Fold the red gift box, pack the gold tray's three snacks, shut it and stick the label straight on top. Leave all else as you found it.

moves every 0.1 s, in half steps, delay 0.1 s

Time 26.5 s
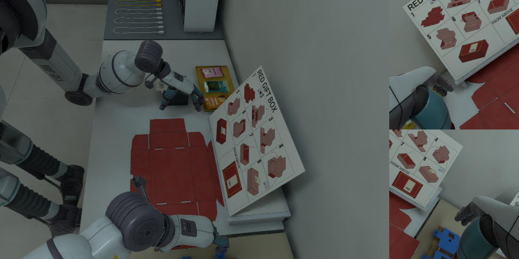C550 R517683308501600500600499508119t521486652i530630654m506630655e405636227 L507708449500600500400500491119t521513652i530370654m506370654e399725480

hold
B497500500
B489499501
B478498502
B467497503
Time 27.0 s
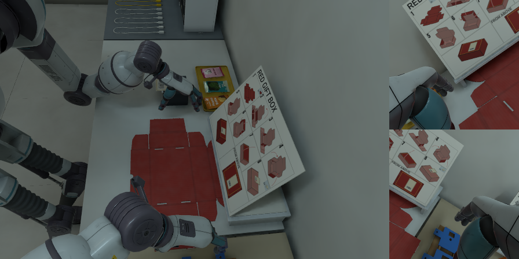C550 R515684308500600500600500508119t521486652i530630654m506630655e403636227 L505709449500600500400500491119t521513652i530370654m506370654e397725480

B458497503
B450496504
B443495505
B438494506
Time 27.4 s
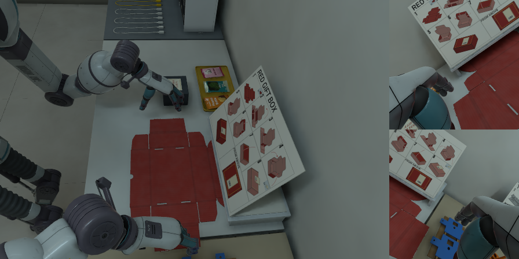C550 R493683306501600500600499510119t521486652i530630654m506630655e382636223 L481709447500600500401500490119t521513652i530370654m506370654e372725476

B436494506
B435495505
B435495505
B437495505
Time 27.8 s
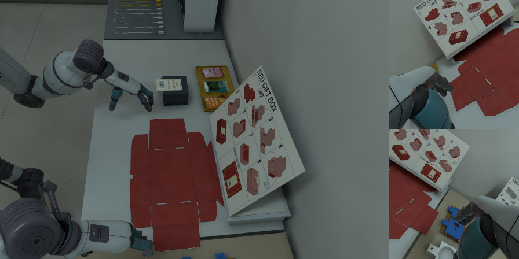C550 R469683303501600500599499511119t521486652i530630654m506630655e363636220 L455708444500600500401500488119t521513652i530370654m506370654e350725473

B442495505
B448495505
B456496504
B464497503
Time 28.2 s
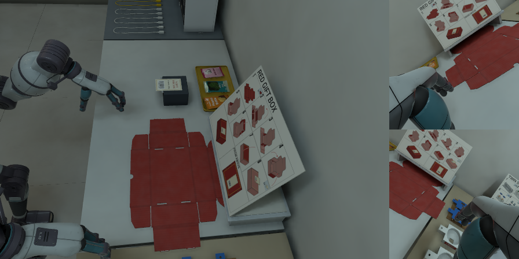C550 R445683300501600500599499513119t521486652i530630654m506630655e340636215 L429708441501600500401501487119t521514652i530370654m506370654e323725468

B474498502
B485499501
hold
hold
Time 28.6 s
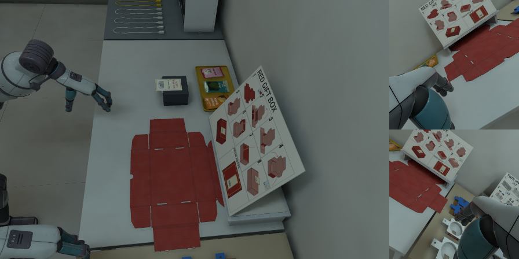C550 R436683299501600500599499513119t521486652i530630654m506630655e329636213 L419708440501600500401501486119t521514652i530370654m506370654e310725466

hold
hold
hold
hold
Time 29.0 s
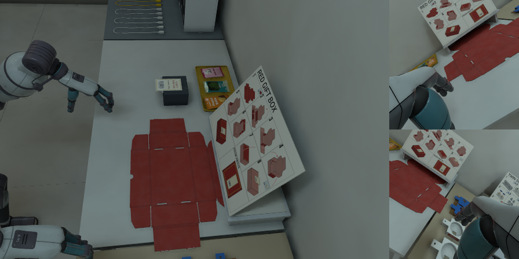C550 R437683299501600500599499513119t521486652i530630654m506630655e329636213 L421709440500600500401500486119t521513652i530370654m506370654e311725466

hold
hold
hold
hold
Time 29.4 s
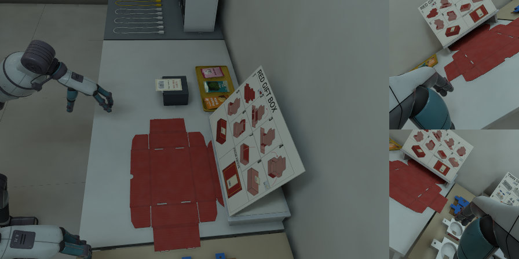C550 R437683299501600500599499513119t521486652i530630654m506630655e329636213 L420709440500600500401500486119t521513652i530370654m506370654e310725466

R519512515499486501500t500502501i500498501m500498500 L521500495501514501500t500498501i500502501m500502500
R537524533497472503500t500505501i500494501m500494500 L542502491503528503500t500495501i500506501m500506500
R550532543497466503500t500509501i500491501m500491500 L556506488501534504500t500491501i500508501m500509500
R559536548497462503500t500510501i500491500m500489500 L565508485501540504500t500490501i500509500m500511500
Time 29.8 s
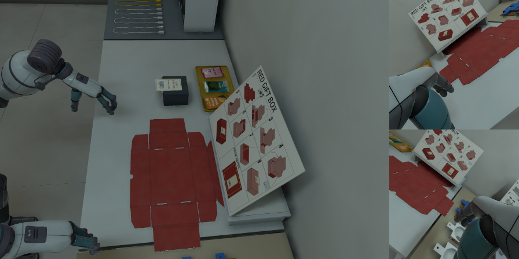C550 R443687305499600498595501530112t521492653i530623655m506625654e336649219 L427709438498600502400498503112t522508653i530377655m506376654e318723469

R562538554497456503500t500511500i500491500m500489500 L568506485501544504500t500490500i500510500m500511500
R562538554496454501500t500510500i500490500m500489500 L569504486501546504500t500490500i500510500m500511500
R562538554496456501500t500511500i500490500m500489500 L570502485500546503500t500489500i500510500m500511500
R563540555497456503500t500511500i500489500m500489500 L570504485501546501500t500489500i500510500m500511500
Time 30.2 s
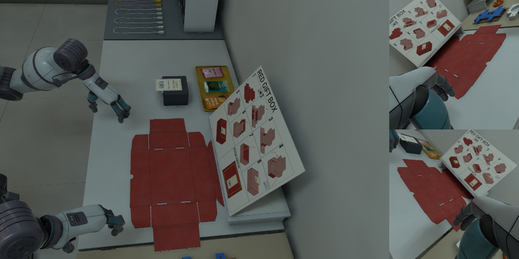C550 R455694315498600495582504556088t522504653i530612655m506612654e349661228 L440710435496600505406494532088t522497653i530388655m506388654e329717474

R563540555496454504500t500511500i500489500m500489500 L570506485503546503500t500489500i500511500m500511500
R562540554496454501500t500504500i500498500m500499500 L572506483501546504500t500496500i500502500m500501500
R562540554496456501500t500498500i500500499m500499500 L572504483500546503500t500502500i500499500m500501500
R562540554496456501500t500499500i500498500m500498500 L570506485500546503500t500501500i500501500m500502500
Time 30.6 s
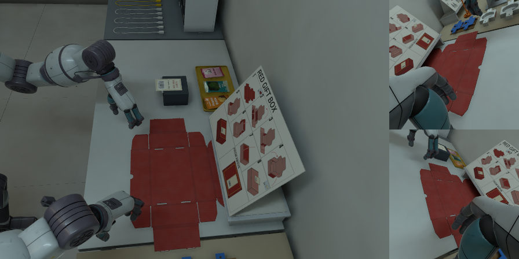C550 R471705329497599490555510583070t522513653i530603655m506604654e370672248 L458711432495599510425490566071t522487653i530396655m506396654e349706476

R562538554496454501500i500499500m500499500 L570510485501546504500t500496500i500504500m500504500
R562538554496454501500t500514499i500492500m500496499 L570516485501546504500t500496500
R562538554494456503500t500502500i500498500m500498500 L570520482503546503500t500497500
R562538554494456503500t500501500m500499500 L569526483503544503500t500486499i500509499m500506499
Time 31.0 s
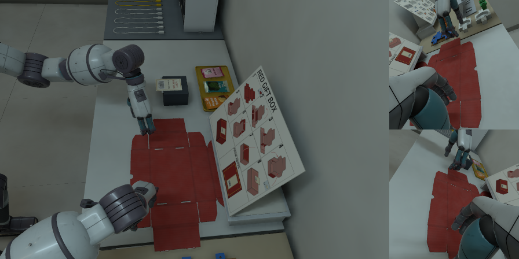C550 R484713341499599486522514597059t522520653i530597654m506600654e387673267 L473715428495599514453485587064t522485653i530400655m506400655e366694473

R560538556496456501500t500497500m500499500 L569528483503544503500t500499500i500501500m500501500
R560538556496456501500 L569532486503546503500
R553532549496460501500 L561526486501540501500
R530516526497478500500 L534514491501522501500
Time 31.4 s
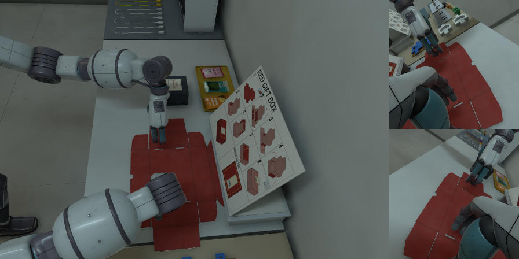C550 R496720352501599484493516598062t522517653i530599655m506599654e399670285 L487721425497599517482483597060t522482653i530402655m506402654e379684466

R507504507 Lm500499500
R497498497499500499500 L496496499
L497496500500498497500
hold
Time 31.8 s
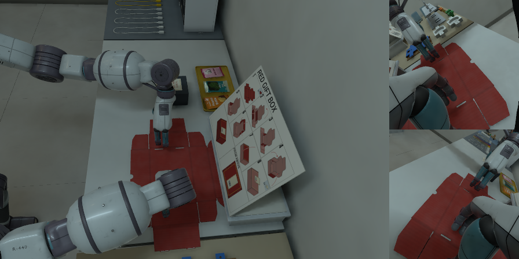C550 R498721353502599483487517598062t522517653i530599655m506599654e404667293 L489721425498598517487482598062t522484653i530401655m506401654e384679463

hold
hold
R503500500
R503500500 L500498500
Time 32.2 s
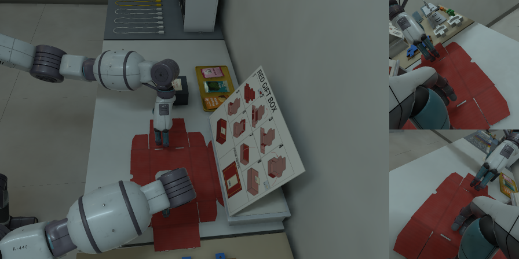C550 R499722353502599483487517598062t522517653i530599655m506599654e404667293 L489722425498598517487483598062t522484653i530401655m506401654e384679463

hold
hold
R500524500 L500526500
R499544499 L500546500
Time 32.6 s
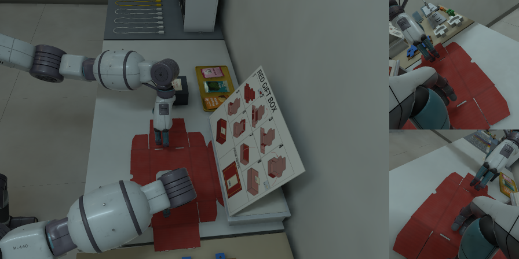C550 R499724354502599483487517598062t522517653i530599655m506599654e404667294 L489724425498598517487483598062t522484653i530401655m506401654e384679463

R499544499 L500542500
R503524500 L503522500
R501516501 L500518500
R497518500 L497520500
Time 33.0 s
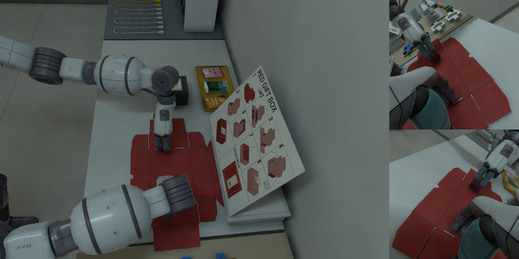C550 R499730354502599483487517598061t522517653i530598654m506599654e403669296 L489731425498598517487483598062t522484653i530401655m506401654e383680461

R499520499
L501512501
R500518497
Ri501504501
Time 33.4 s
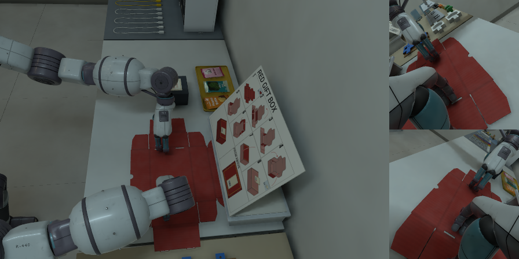C550 R499730354502599485487515598061t522517653i529596654m506599654e403670296 L489731425498599516487484598062t522484653i530402655m506401654e383681461

R499516496m500501501 L499510501i501498500
R490514496i501505501 L490512502
R477512495i501505501 L479512499i501497500
R459514491i501506501 L459512496
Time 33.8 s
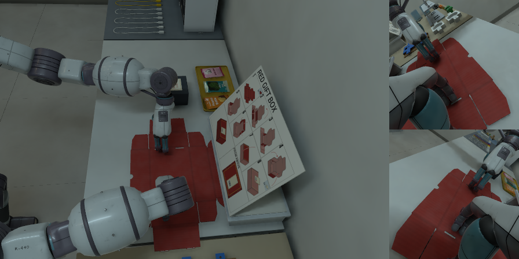C550 R497730354502599485487515598061t522517653i529598654m506599655e402671293 L487731424498599516486484598061t522484653i530403654m506401654e381683462

R442514488e462522444 L443512492i501496501
R435514487i502505501 L435512490
R433514486 L435512490
R435514487i502505500 L436512491i501495501
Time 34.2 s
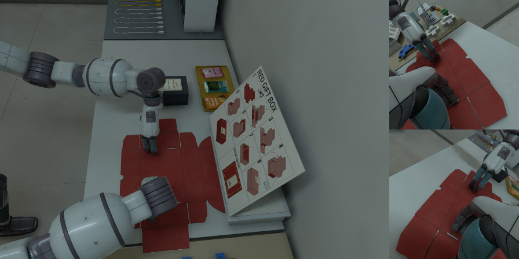C550 R484730351503599484487516598062t522517653i530599655m506600655e393676281 L475731422499599516486484598061t522484653i530403654m506401654e371692468

R435514490 L438512493
R435514495 L435512495i501494501e452538515
R435514501 L435512501
R435514507 L435512510
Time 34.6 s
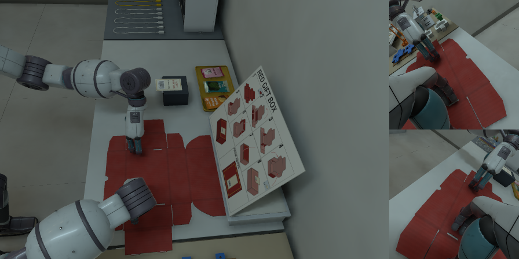C550 R472730350503599484488516598062t522517653i530599654m506599655e387679274 L463731421499599516486484598062t522484653i529402655m506401654e363698471

R435514515 L437514517i502494500
R438514524 L438514524
R440512528m500500499 L440514528
R441512529i501507501 L441514532i501497500
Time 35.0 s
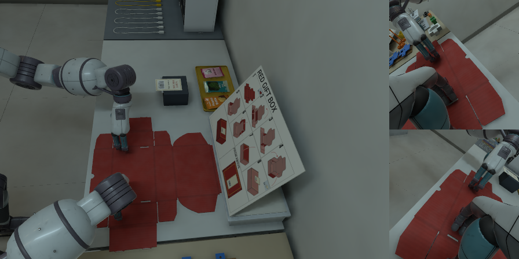C550 R458730354503599484488516598061t522517653i530597654m506599654e379682267 L448731425499599516486484598064t522484653i530398655m506401654e350705479

R441512532m500501500 L443514534
R443512534i500508501 L444514535i501500500
R445512533i500509501 L445514533
R459512525i500510501 L459514525i501502501
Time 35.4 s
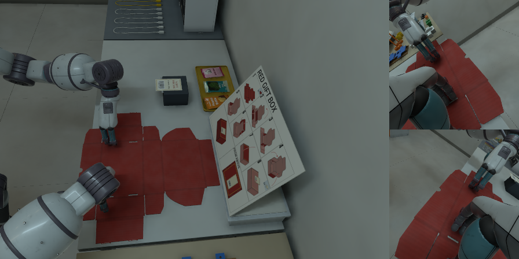C550 R447730360503599484487516598061t522517653i530596654m506600654e376684265 L438731431499599515486485598064t522484653i530397654m506401654e342707484

R476512513 L476512516i501502501
R489514506i501510500 L490512507i501502501
Ri501510500 L496514504
Li501503501
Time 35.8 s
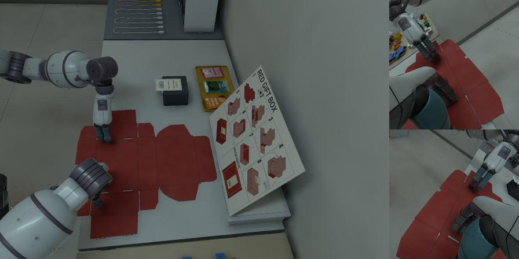C550 R443730362502599484487516598062t522517653i529598655m506600654e374685265 L434731433498599515486485598063t522484653i530399655m506401654e337707488

hold
R494512503i501510500 L496514504i501503500
R487512504 L489514506504502501500
R480512506 L480514509
R476512507 L478512509
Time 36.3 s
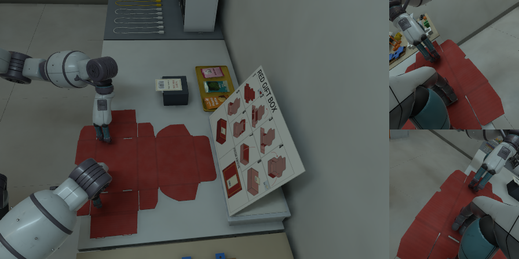C550 R442730363502599484487516598063t522517653i530601654m506600654e373686265 L433731434498599515486485598062t522484653i530401655m506401654e336707488

R477514506 L478512509
R486514503i502506501 L486512506
R493512499i502505501 L494510503
R496504499i502504501 L499504501i501498500
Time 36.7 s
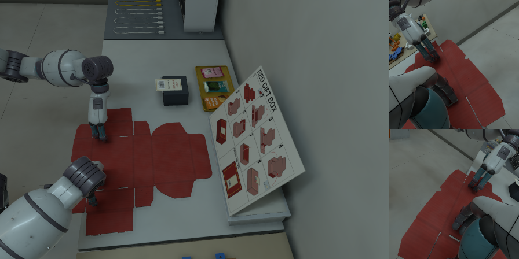C550 R439730364502599485487516598064t522517653i530602654m506600654e372686264 L429731435498599515486485598061t522484653i530403654m506401654e333708490

R497492497 L499490504e506498497
R500462483i501501500 L498460520e510490507
R504436470i499497500 L496434533i499499500e515470534
R502454477i499494499 L495454523e512470534
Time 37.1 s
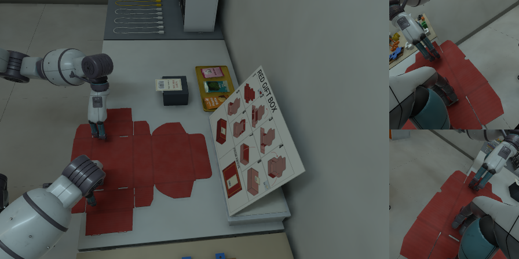C550 R439724361503599483487517598065t522517653i531605655m506600654e373683261 L429725438498599517487483598062t522484653i531401654m506401654e334705493

R500488492 L497488509
L500504500
Ri499499500
hold
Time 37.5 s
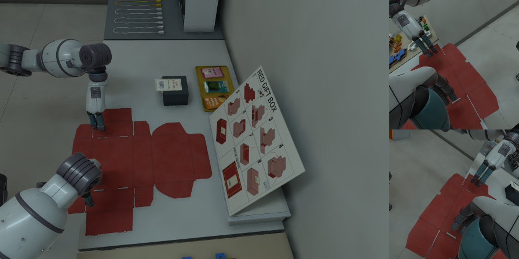C550 R439720359502599483487517598063t522517653i530600654m506600654e373682260 L428721440498599517487483598063t522484653i530401654m506401654e335704495

hold
R496500501 L496502499
R494500500 L496502499
hold
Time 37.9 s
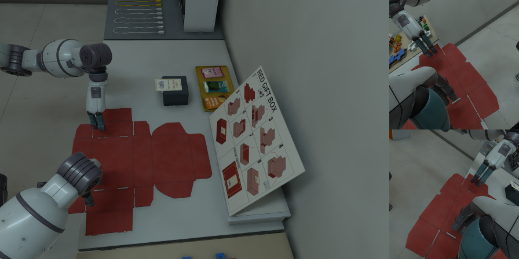C550 R439720359502599483487517598063t522517653i530599655m506600654e373682260 L428721440498599517487483598063t522484653i530401654m506401654e335704495

hold
hold
Li500499500
Lt500505501i499493502m500510497
Lt500515501i496485501m501527481
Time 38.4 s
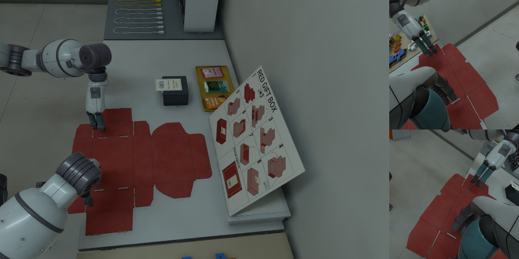C550 R438720359502599483487517598063t522517653i530599655m506600654e373682260 L428721440498599517487483598063t522484653i530400655m506401654e335704495

Lt500524499i493477499m502539459
R500502500 Lt500524498i493478497m502533446
Lm502517465
Lm501505485
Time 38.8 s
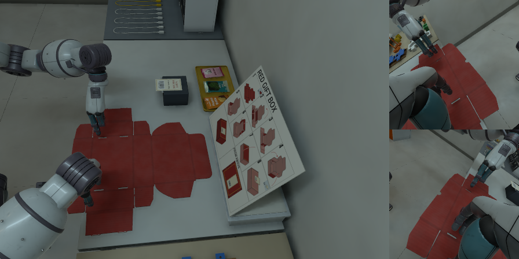C550 R438720359502599483487517598063t522517653i530599655m506600654e373682260 L428721440498599517487483598081t521510653i522373654m508444605e334704495

Lm500501493
Lm500500494
Ri500501500m500499500
Rt500495501i499507501m500490497
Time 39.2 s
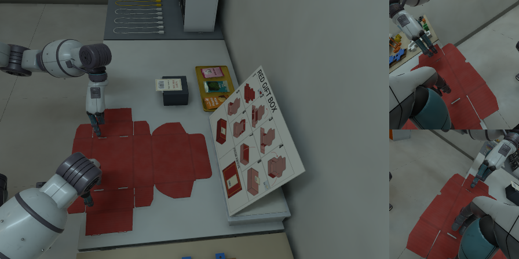C550 R438720359502599483487517598063t522517653i530599655m506600654e373682260 L428721440498599517487483598085t521514652i522371653m508446593e334704495

Rt500484502i496515502m501473481
Rt501480501i494523500m502461459
Rt500479498i493521497m502467446
Rt500484497i496513496m502483465
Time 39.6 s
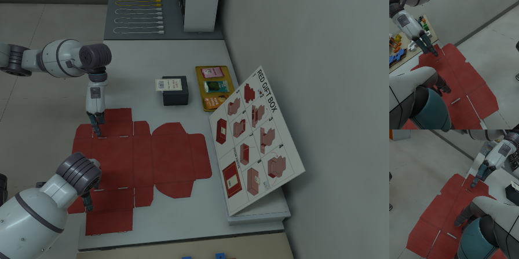C550 R438720359502599483487517598075t522497654i524624655m508559613e373682260 L428721440498599517487483598085t521514652i522371653m508446593e334704495

Rm501495485
Rm500499493
Rm500500494
hold
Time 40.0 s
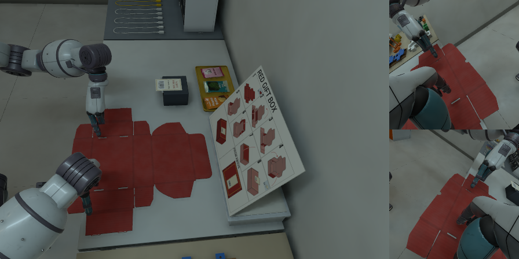C550 R438720359502599483487517598082t521486652i522624655m508554594e373682260 L428721440498599517487483598085t521514652i522371653m508446593e334704495

hold
hold
R506502491503500500500t500502501i499497500 L503502508497500500500t500493502i500502501
R512502481507500501500t500506501i499494500 L505502518492500500500t500490502i500505502
R515504476510500501500t500509501i500492499e488492480 L506502523490500499500t500487501i500509502
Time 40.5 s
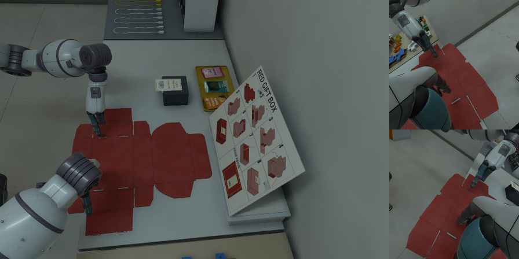C550 R439721358502599484487516598079t521487652i522620656m508554593e372682259 L428721441498599515487484598081t521510653i522372653m508446593e334704496

R515504476510500501500t500511501i500495498 L509502522490498499500t500489500i500510501
R514504477510500501500t500511501i500497498 L509504520491498497500t500491499i500510500
R515504479510500501500i500496499 L507504521493500499500t500492500i500510500
R515504479508500500500t500504498i500493500 L507504521492500500500t500491500i500510500
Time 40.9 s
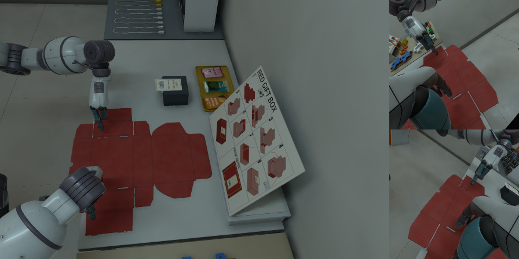C550 R442721353501600492487508599062t522501654i521612655m508554593e369681255 L430722445499600508486492599060t522496653i522385655m508446593e331704497

R515502479508500500500t500506499i500490496 L507502521490500499500t500491496i500510498
R514504477509500503500t500508499i501490490 L507504521490500499500t501490489i500510492
R515504476509500503500t500509498i502490485 L507504521490500499500t501490485i501510487
R515504479508498500500t501510492i503491485 L507502521493500499500t502493487i503509484
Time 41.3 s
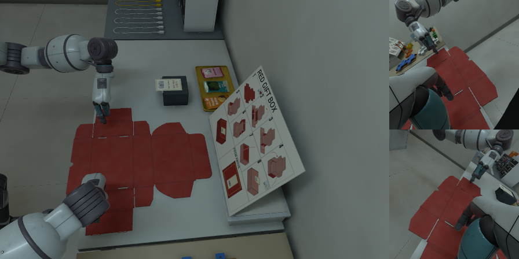C550 R445722349500600499486501599047t522509653i522599647m508554593e368681254 L431723450500600501486499599040t522483647i522400650m508446593e330704498

R515504479508498500500t502511485i502491491 L507502521493500499500t502494490i503509488
R514504477508500500500t502510483i501497496 L507504521490498499500t501493494i502509494
R514504477510500501500t501508488i500497499 L507502521490498499500i500503498
R514504477509500503500t500506494i500497499 L507502521493500499500t499498499i500503500
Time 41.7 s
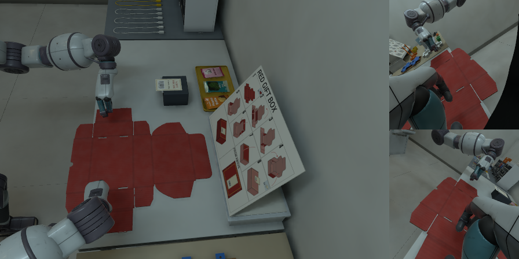C550 R449723344500600506486494599029t524523637i525590635m508554593e366681252 L433723454501600494486506599025t524474634i525412636m508446593e329704499

R515504479507500501500t500503498 L509502520493500499500
R515504479508500500500i500498500 L509504520490500499500t500499500i500502500
R514504477510500501500t500501500 L507504521490500499500t501500500
R514504477510500501500t500504500 L507504521493498499500t501497499i501503499m500500499
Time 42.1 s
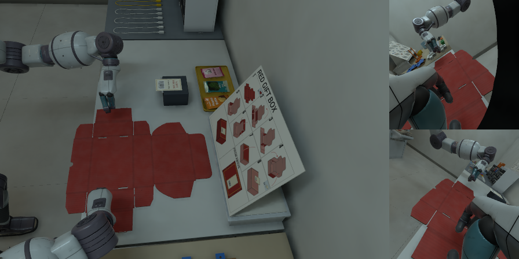C550 R452723340499599513485487598023t524527633i525587635m508554593e365681252 L435724458502599487486513598022t524472633i525414636m508446593e329703499

R515504479507500501500t500503499i500497499m500500499 L507502521493498499500t500499500i500500499m500499500
R515504479507500501500t500501500i500499500m500501500 L507504521492500500500t500499500i500501500
R514502480508500500500t500501500i500498500 L506504520490500499500t500499500i500499500m500500501
R508504486506500500500i500501500m500500501 L504502513
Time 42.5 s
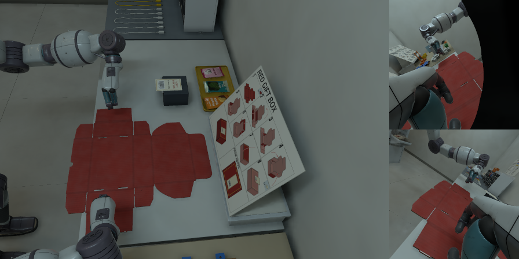C550 R455724335498598519485481597020t524530633i525585635m508554592e364682252 L436724462502598480485520597020t524471633i525415635m508445593e329703500

Ri500501500 Li500499500
R500500500
hold
hold
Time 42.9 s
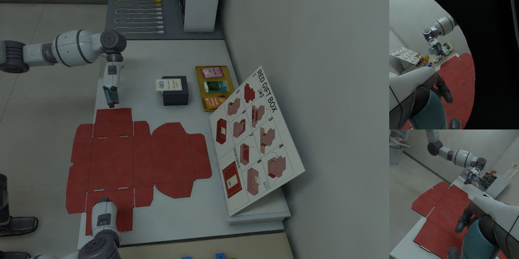C550 R456724334498598521485479597019t524531633i525586635m508554593e364682252 L437724463503598479485521597020t524470633i525414635m508446593e329703500

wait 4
R501500499 L503498500
hold
hold
hold
